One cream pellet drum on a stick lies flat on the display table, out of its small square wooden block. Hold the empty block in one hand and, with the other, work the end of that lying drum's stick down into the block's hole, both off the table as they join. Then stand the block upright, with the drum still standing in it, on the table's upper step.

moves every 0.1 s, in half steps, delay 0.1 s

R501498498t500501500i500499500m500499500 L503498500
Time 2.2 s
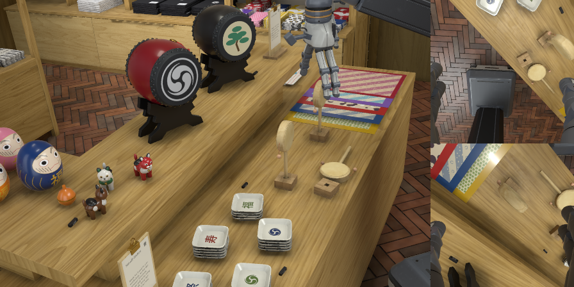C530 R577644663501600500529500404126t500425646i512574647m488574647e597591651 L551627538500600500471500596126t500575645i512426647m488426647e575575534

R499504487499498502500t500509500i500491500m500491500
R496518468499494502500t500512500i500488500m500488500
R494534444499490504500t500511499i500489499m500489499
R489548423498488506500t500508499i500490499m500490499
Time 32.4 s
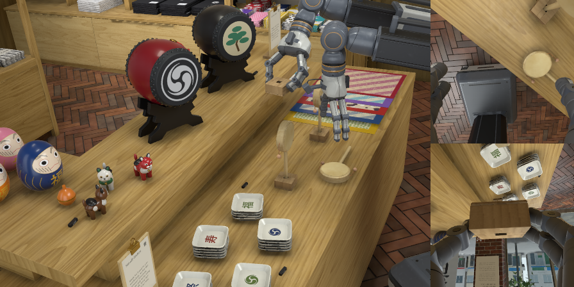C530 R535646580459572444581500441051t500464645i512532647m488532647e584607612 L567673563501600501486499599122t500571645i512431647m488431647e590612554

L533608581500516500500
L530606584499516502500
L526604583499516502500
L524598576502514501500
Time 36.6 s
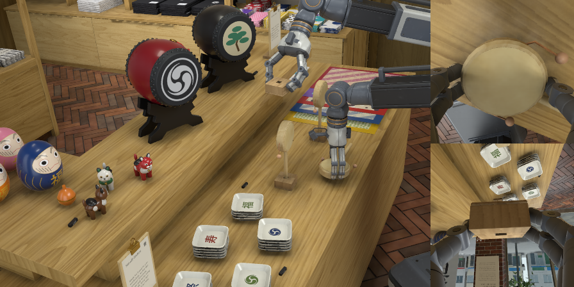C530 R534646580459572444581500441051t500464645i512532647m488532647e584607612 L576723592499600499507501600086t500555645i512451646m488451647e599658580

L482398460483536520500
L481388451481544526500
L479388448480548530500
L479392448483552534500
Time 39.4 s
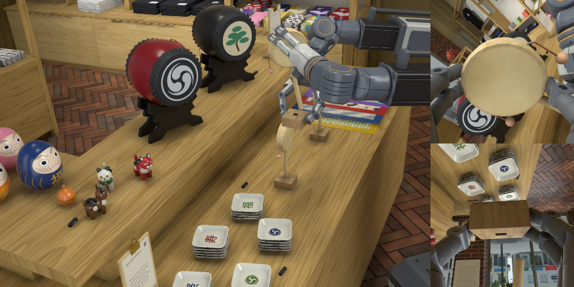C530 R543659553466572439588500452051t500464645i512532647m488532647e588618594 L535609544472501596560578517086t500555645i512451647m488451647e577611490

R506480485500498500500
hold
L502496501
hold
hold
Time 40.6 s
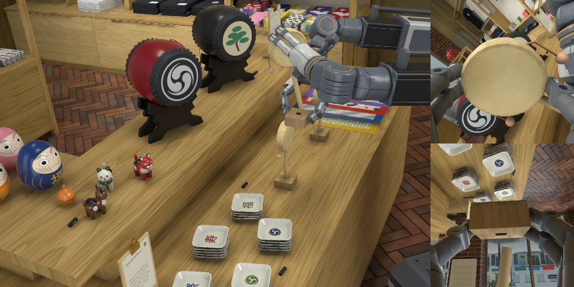C530 R544656550467572438588500453051t500464645i512532647m488532647e589616590 L535609545472501596560578517086t500555645i512451647m488451647e577611491

L497506493503500502500
L497512493
L501514498
L502510501
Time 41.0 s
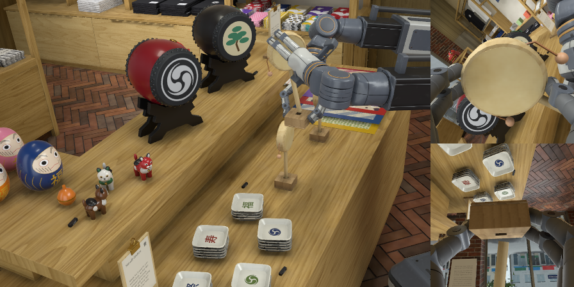C530 R544656550467572438588500453051t500464645i512532647m488532647e589616590 L534611544472500596559578518086t500555645i512451647m488451647e577614490

L502506501
L498502499
L497500498
L495500496
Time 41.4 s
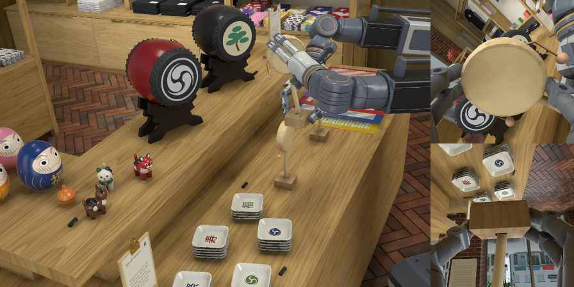C530 R544656550467572438588500453051t500464645i512532647m488532647e589616590 L534613544472500596559578518086t500555645i512451647m488451647e576615490

L497500498
L500500500500498503500
L508500503498498506500
L516502505496500509500
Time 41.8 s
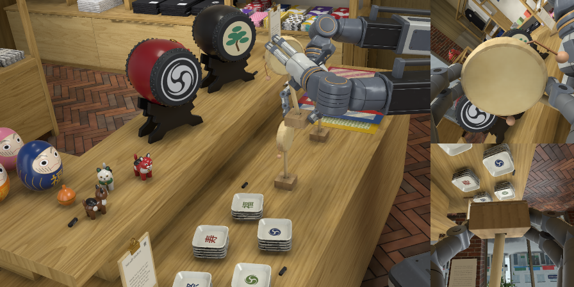C530 R544656550467572438588500453051t500463646i512532647m488532647e589616590 L533613544471499596559579518086t500555645i512451647m488451647e576616490

L525502506495500514500
L533506509494500518500
L536508511494500523500
L535510510495500521500
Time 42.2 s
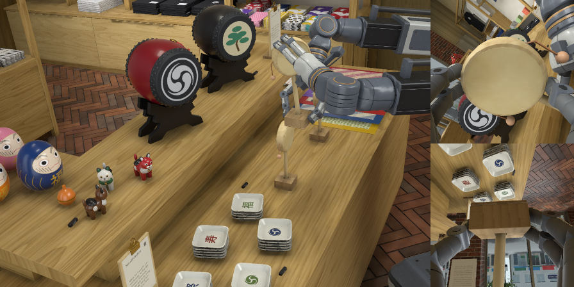C530 R544656550467572438588500453051t500463646i512532647m488532647e589616590 L538615545471500596551585516086t500555645i512451647m488451647e580617491

L527510507495500516500
L516508505
L506506502498502503500
hold
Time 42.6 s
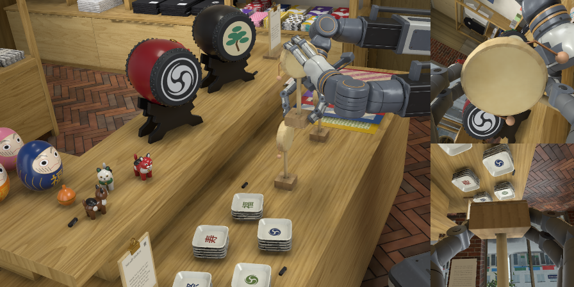C530 R544656550467572438588500453051t500463646i512532647m488532647e589616590 L542617546471499596542590513086t500555645i512451647m488451647e585619492

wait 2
Lt500492501i500507500m500506500
Lt500497500i500502500m500502500
Lt500501500i500499500m500499500
Lt500502500i500498500m500498500
Rm500492497 Lt500503500i500497500m500497500
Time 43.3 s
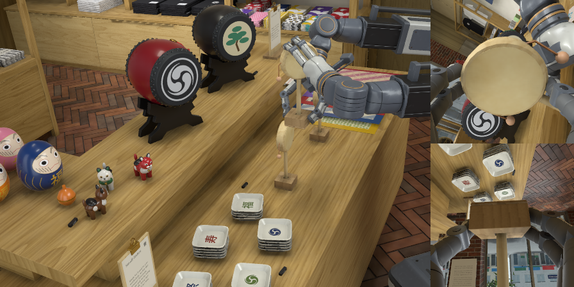C530 R544656550467572438588500453051t500463646i512532647m488532647e589616590 L542618546472500596542590513089t500556645i512449646m488450647e585620492

Lt500504500i500496500m500496500
Lt500510500i500488500m500487500
Lt500508500i500488500m500487500
Lm500491500
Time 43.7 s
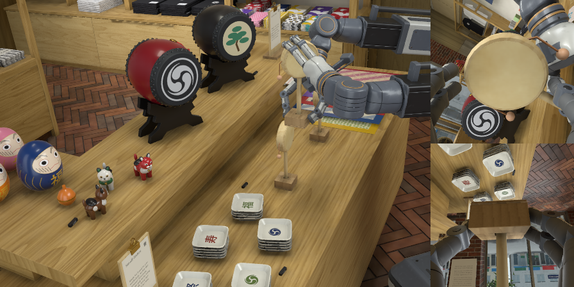C530 R544656550467572438588500453051t500463646i512532647m488532646e589616590 L542618546472500596542590513105t500564645i512441647m488441647e585620492

Lt500501500
Lt500499500
hold
hold
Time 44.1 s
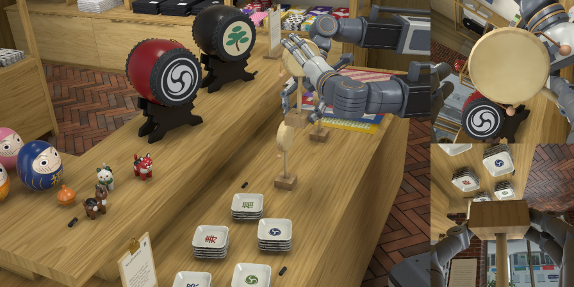C530 R544656550467572438588500453051t500463646i512532647m488532646e589616590 L542618546472500596542590513113t500566645i512436647m488436647e585620492

hold
hold
L504498498
hold
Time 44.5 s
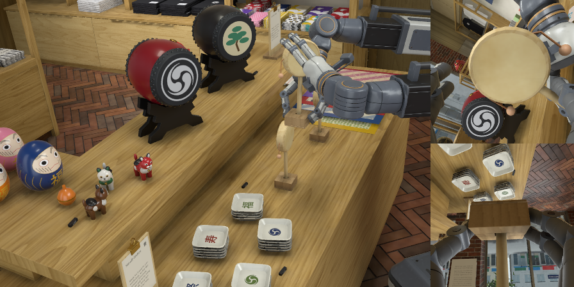C530 R544656550467572438588500453051t500463646i512532647m488532646e589616590 L542618546472500596542590513112t500566645i512436647m488436647e585620492

L507496487
L509496477
L515496459
R500496503 L517498446
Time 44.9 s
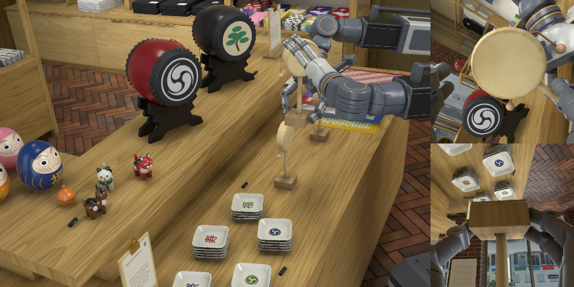C530 R544656550467572438588500453051t500463646i512532647m488532646e589616590 L543618543472500596542590512112t500565645i512436647m488436647e585620490

R492498511500502500500 L522498432
R482500524500506500500 L525498429
R471504540500512500500 L521498436
R460506555500516500500 L517496453
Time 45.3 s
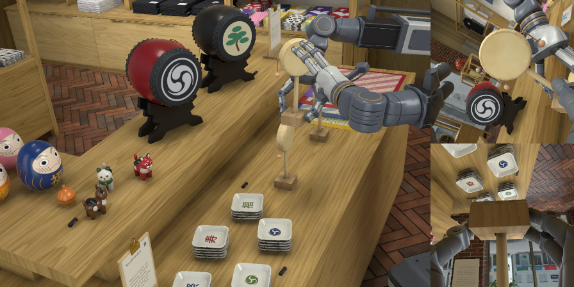C530 R541657553466572439587500451051t500463646i512532647m488532646e587616592 L548618530472500596542590513112t500565645i512436647m488436647e589620480

R447508570500520500500 L509496474
R437510580500524500500
R432512587500528500500
R430510590500530500500
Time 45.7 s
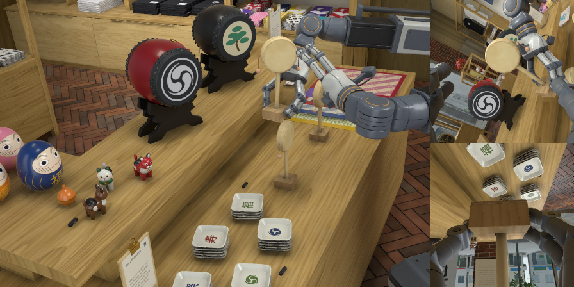C530 R529659568457572445579500438051t500463646i512532647m488532646e581618600 L549618525472500596542590513112t500565645i512436647m488436647e590620474

R429510592500532500500 L503498500
R429514592502532501500
R429518592500534503500m500493499
R430518590500536503500
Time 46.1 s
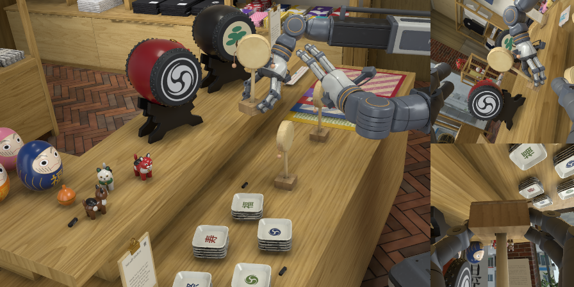C530 R514663587446572456564500423051t500463646i512532647m488532646e573620610 L549618525472500596542590513112t500565645i512436647m488436647e590620474

R433518585500534500500
R438522579500532500500
R447524566500526500500
R461524551502520501500
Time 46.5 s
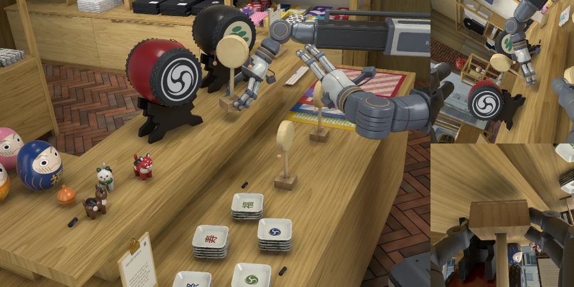C530 R500668604437572469544499410051t500463646i512532647m488532646e564624618 L549618525472500596542590513112t500565645i512436647m488436647e590620474

R476524532502512501500
R489524519
R497516508
R502508501
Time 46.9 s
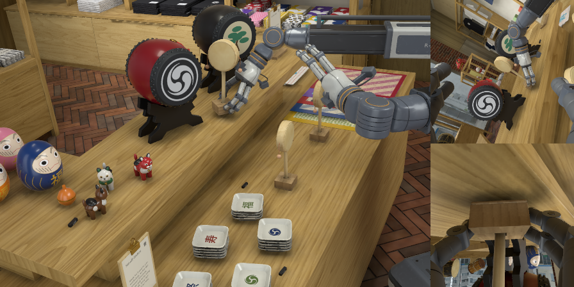C530 R495673610435572474538500407051t500463646i512532647m488532646e559629622 L549618525472500596542590513112t500565645i512436647m488436647e590620474

R503504500
R503502500
hold
hold
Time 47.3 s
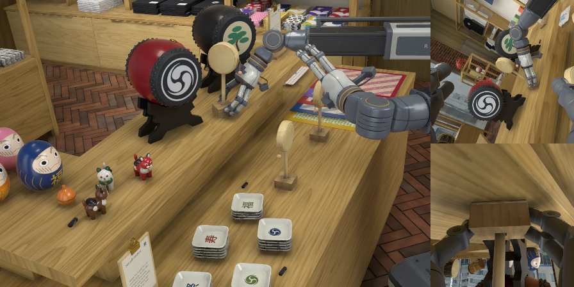C530 R495675610435572474538500407051t500463646i512532647m488532646e559631622 L549618525472500596542590513112t500565645i512436647m488436647e590620474

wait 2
R501498498
R501500498
R503500500
R503500500
hold
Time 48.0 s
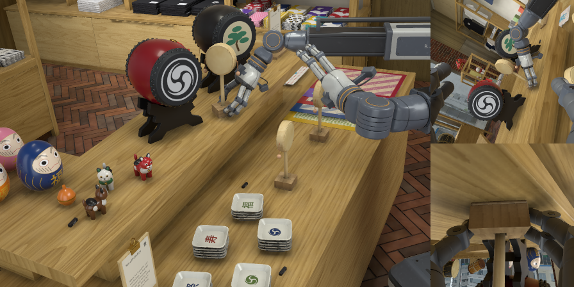C530 R495676610435571474538500407051t500463646i512532647m488532646e559631622 L549618525472500596542590513112t500565645i512436647m488436647e590620474

hold
R502502501
hold
R502504501
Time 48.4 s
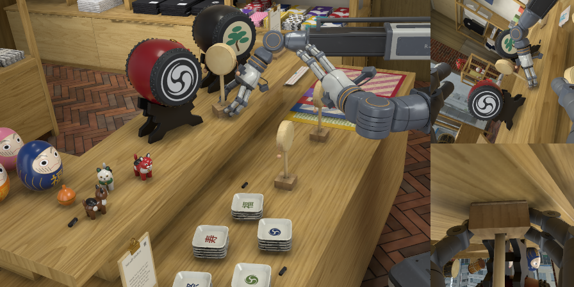C530 R495676610435571473538500407051t500463646i512532646m488532646e559631622 L549618525472500596542590513112t500565645i512436647m488436647e590620474

R502506501
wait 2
R502502501t500505499i500497500m500496500
R502498501t500499500i500499500m500499500
Rt500498500i500501500m500501500
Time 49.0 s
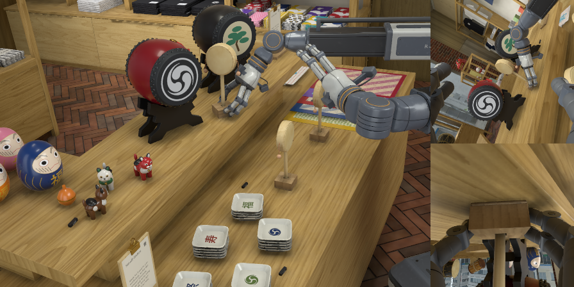C530 R495676610435571473538500407052t500463645i512532646m488532646e559631622 L549618525472500596542590513112t500565645i512436647m488436647e590620474

R503498500t500497500i500503500m500503500
Rt500497500i500504500m500504500
R504496501t500493500i500511500m500509500
R514488505t500489500i500519500m500514500
R527478510t500492500i500520500
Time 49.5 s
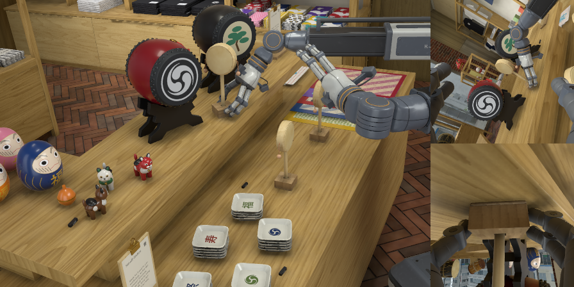C530 R495676610435572474538500407061t500458646i512536646m488537646e559631622 L549618525472500596542590513112t500565645i512436647m488436647e590620474

R547468517i500510500
R562464523i500501500m500503500
R573462528i500497500
R576466531i500497500
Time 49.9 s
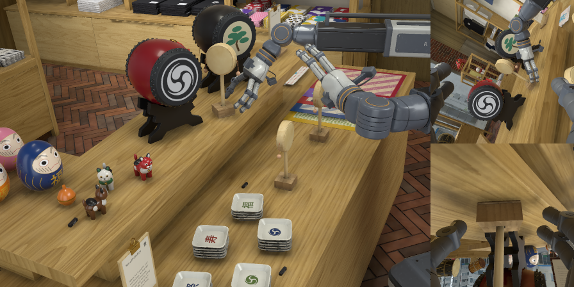C530 R503671613435571474538500407083t500450646i512552646m488548646e567627624 L549618525472500596542590513112t500565645i512436647m488436647e590620474

R567474527
R552480520
R527488510
hold
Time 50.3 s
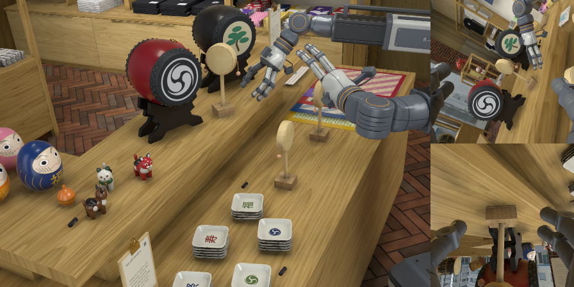C530 R516665619435571474538500407082t500450646i512550646m488549646e580623628 L549618525472500596542590513112t500565645i512436647m488436647e590620474

hold
hold
hold
R503496500
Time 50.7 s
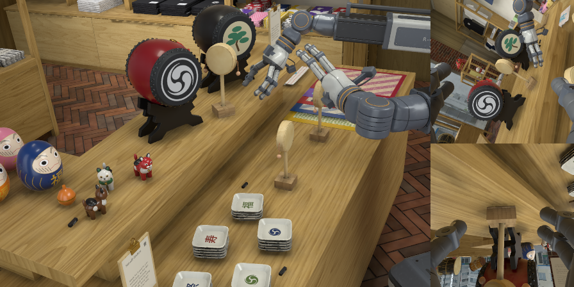C530 R517665619435571474538500407082t500450646i512550646m488549646e581623629 L549618525472500596542590513112t500565645i512436647m488436647e590620474

hold
hold
hold
hold
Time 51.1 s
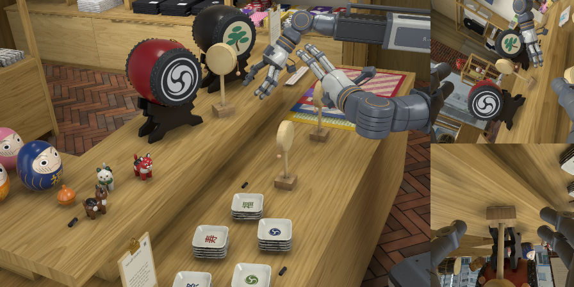C530 R517665619435572474538500407082t500450646i512550646m488549646e581623629 L549618525472500596542590513112t500565645i512436647m488436647e590620474

hold
hold
hold
hold
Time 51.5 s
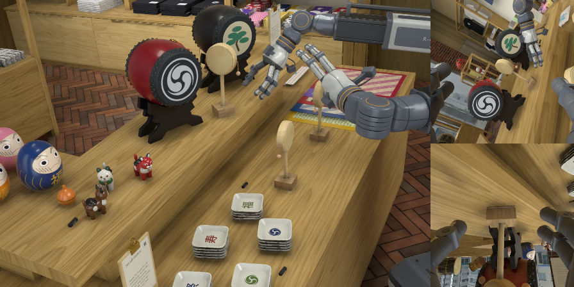C530 R517665619435571474538500407082t500450646i512550646m488549646e581623629 L549618525472500596542590513112t500565645i512436647m488436647e590620474

done
